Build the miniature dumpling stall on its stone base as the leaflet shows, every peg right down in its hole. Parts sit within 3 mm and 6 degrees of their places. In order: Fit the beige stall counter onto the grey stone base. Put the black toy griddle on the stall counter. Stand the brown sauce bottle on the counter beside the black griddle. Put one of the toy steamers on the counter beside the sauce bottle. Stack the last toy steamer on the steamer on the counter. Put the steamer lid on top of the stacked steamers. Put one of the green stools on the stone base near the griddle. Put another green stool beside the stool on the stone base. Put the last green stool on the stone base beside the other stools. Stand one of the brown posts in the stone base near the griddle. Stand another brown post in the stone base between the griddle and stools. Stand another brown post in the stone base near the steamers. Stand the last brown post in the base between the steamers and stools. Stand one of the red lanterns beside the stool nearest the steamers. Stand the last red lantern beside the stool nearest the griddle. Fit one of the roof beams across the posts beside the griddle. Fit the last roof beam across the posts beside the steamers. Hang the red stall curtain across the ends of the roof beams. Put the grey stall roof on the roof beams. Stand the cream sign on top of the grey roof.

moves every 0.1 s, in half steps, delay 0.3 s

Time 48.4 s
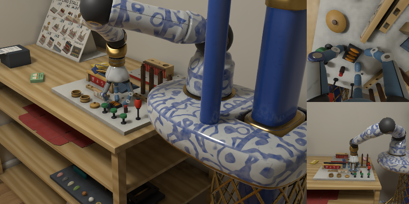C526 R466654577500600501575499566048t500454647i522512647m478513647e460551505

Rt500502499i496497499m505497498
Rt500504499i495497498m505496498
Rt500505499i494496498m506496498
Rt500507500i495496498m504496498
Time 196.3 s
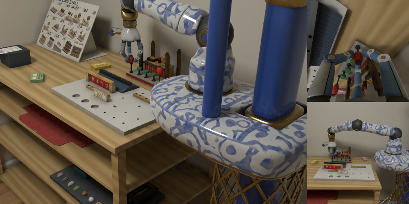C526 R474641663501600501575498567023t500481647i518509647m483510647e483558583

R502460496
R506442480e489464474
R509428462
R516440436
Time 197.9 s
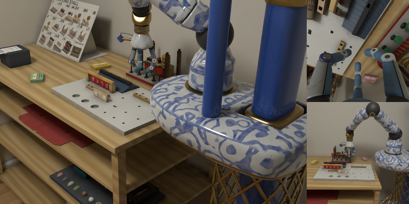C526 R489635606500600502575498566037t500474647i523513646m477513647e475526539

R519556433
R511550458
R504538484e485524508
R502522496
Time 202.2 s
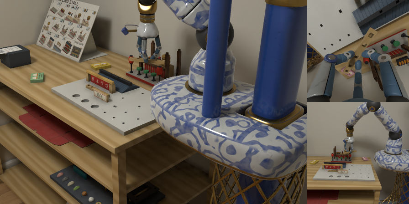C526 R493623618500600500526500597020t500482646i516510646m485510646e482519548

R500482565502466501500
R501482564500466500500
R501484564500464500500
R498486564502464501500e513524548
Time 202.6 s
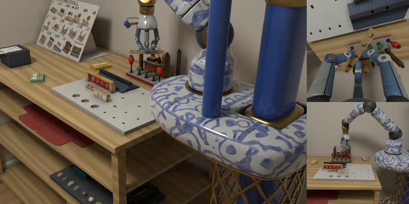C526 R493619632500600500499500600020t500482646i516510646m485510646e485521559

R498486564502466501500e514526546
R500486565502466501500e519526550
R501488566502466501500
R499492567502464501500
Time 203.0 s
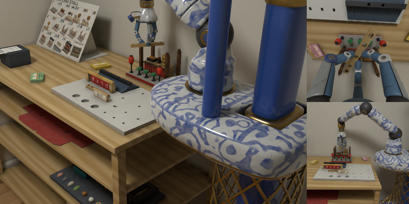C526 R492615648501600500469501595020t500482646i516510646m485510646e489527572

R497498575502466501500
R499504579502468501500
R501518568501478503500
R500528552501488503500
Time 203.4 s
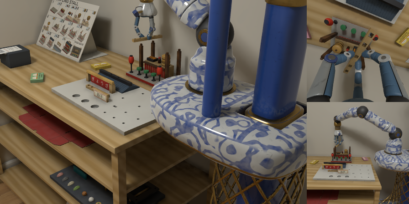C526 R492613661501600500447501585020t500482646i516510646m485510646e494533581

R500530530502496501500
R499528511
R499516502
hold
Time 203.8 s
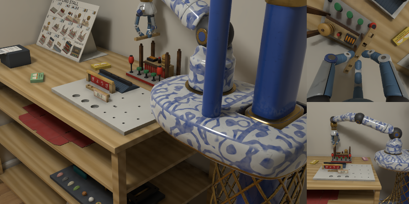C526 R492616675501600500433501574020t500482646i516510646m485510646e502546595

hold
hold
hold
hold
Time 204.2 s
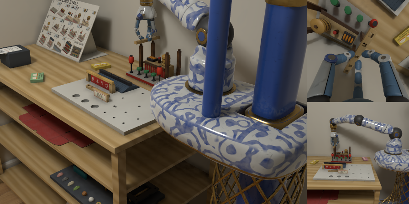C526 R492620677501600500433500574020t500482646i516510646m485510646e503549596

R499500502498500499500
R499502502496502498500
R500506500
R500510500
R500510500
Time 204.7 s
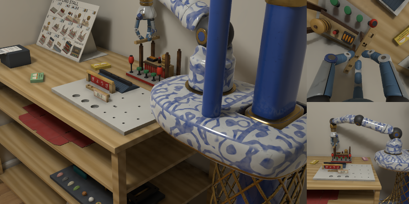C526 R491620677501600500433501574020t500482646i516510646m485510646e503549597

R500510500
R500510500
R500510500
hold
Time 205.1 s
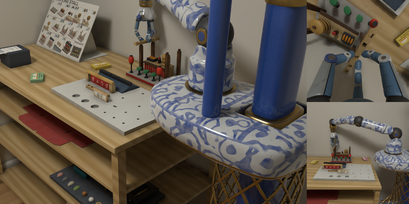C526 R491622677501600499434502575020t500482646i516510646m485510646e504551598

hold
Rt500500501i501500501m499500501
R500498500t500501500i500500501m499500500
Rt500500499i500500499m500500499
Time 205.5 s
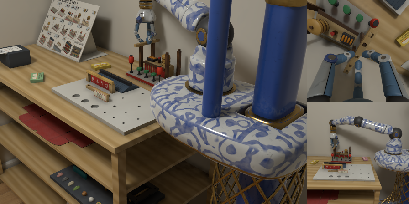C526 R491623677501600499434502575020t500482646i516510646m485510646e503552598

Rt500500499i501500499m499500499
R501494498t500499499i502500499m498500500
R497488496t500498499i503501500m497501500
R490478488t500497500i504502501m496502501
R483470476500502500500t500490501i509505501m491504501
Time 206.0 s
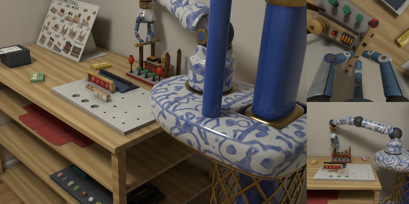C526 R491623677501600499434502575023t500480647i517511646m484511645e503552598

R468468454500510500500t500485501i513507501m487507501
R455472436500518500500t500482500i516508500m484508500e447450438
R454478433500526500500t500482500i516509500m483509500
R457486439500532500500t500483500i516509500m483509500
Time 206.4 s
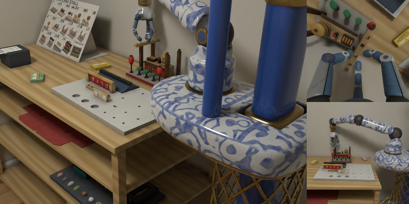C526 R489619674501600499434502575032t500476646i521513646m480513646e501547595

R462492444498536499500t500485500i514508500m486508500
R461494446498536499500i509505500
R459494445500534500500
R461496446500534500500e468486449
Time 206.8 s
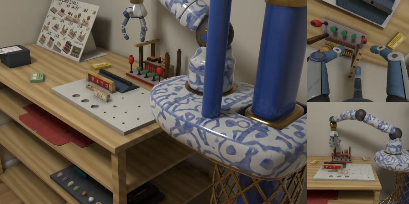C526 R480614661500600499449500586076t500453647i540523647m460523647e491537581

R463496447500534500500
R461498446500534500500
R462498444500534500500
R462498444498534499500
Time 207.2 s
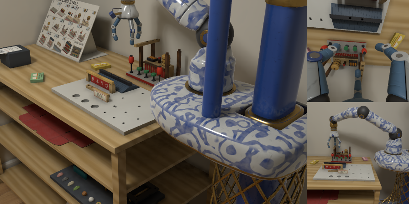C526 R470613647500600500478500598095t500444647i548528647m452528647e483532567

R461502446498534499500
R461506446500536500500e476502451
R463510447500534500500
R463514447500534500500
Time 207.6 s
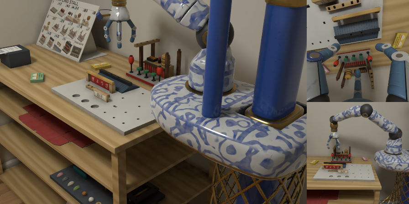C526 R462613635500600500504500600095t500444647i548528647m452528647e478529557

R463520449500534500500
R463524449500534500500
R466530453500534500500
R470536455500534500500
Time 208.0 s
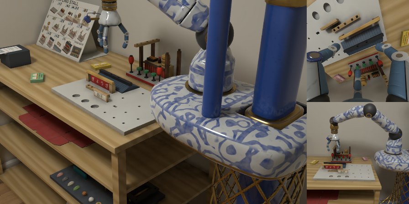C526 R454615624499600500528500596095t500444647i548528647m452528647e475530548

R472544458500534500500e477528466
R474552464500534500500
R476566467500532500500
R481578472500528500500
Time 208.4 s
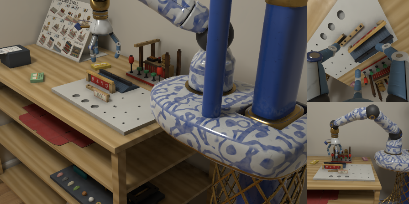C526 R447622614500600500552500585095t500444647i548528647m452528647e471533540

R486584479500518500500
R490582488500508500500e482548500
R496562495e487538502
R499538497501500503500e494520503
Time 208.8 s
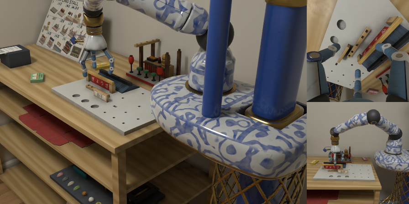C526 R442636606500600500571500570095t500444647i548528647m452528647e466541535

R501516498
R502504501
R500500500
hold
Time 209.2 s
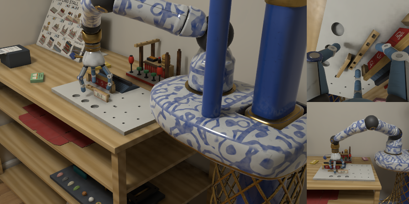C526 R441650605500600500574500567095t500444647i548528647m452528647e463549536

R500500500
R500506500
R498512499
R498514499
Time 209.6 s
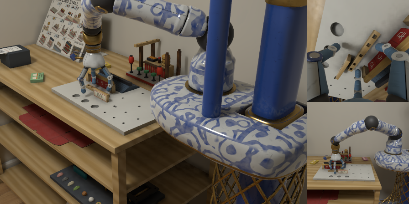C526 R441651605499600501574500567095t500444647i548528647m452528647e463549536

R499512502500502500500
R499506502
R500502500
hold
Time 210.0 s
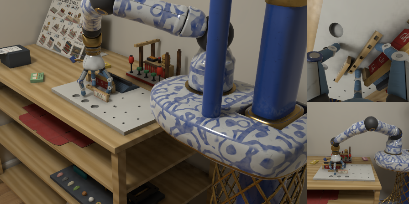C526 R440653605500600501574500567095t500444647i548528647m452528647e463551536

hold
Rt500503500i498499500m503499500
Rt500509500i493496500m507496500
Rt500512500i490494500m510494500
Rt500510500i490494500m510494500
Rt500511500i490494500m510494500
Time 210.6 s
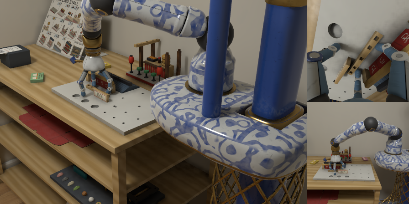C526 R440654605500600501574500567093t500446647i548527647m453527647e462551537

Rt500512500i489494500m510494500
Rt500512500i489494500m510494500
Rt500513500i489494500m510494500
Rt500506500i490494500m510494500
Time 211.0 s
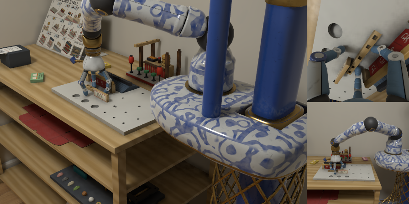C526 R440654605500600501574500567065t500460647i536520647m465520647e462551537

Rt500506500i495497500m504497500
Rt500504500i496497500m505497500
Rt500506498i494497497m505497498
Rt500501500i498499500m502499500
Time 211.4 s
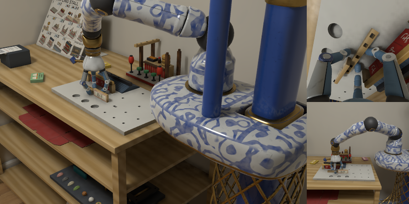C526 R440654605500600501574500567040t500473647i524514647m475514647e462551537

R502500501
hold
Ri501500500
R502498501
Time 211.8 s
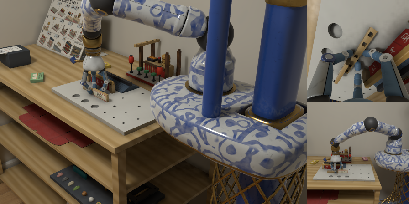C526 R440654605500600501574500567029t500477646i519511646m480512646e462551537

hold
R501500503
hold
R502500501
hold
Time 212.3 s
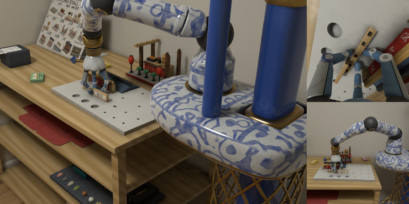C526 R441654605500600501574500567031t500476647i520511647m479512647e462551537

hold
R502500501
hold
hold
R502498501
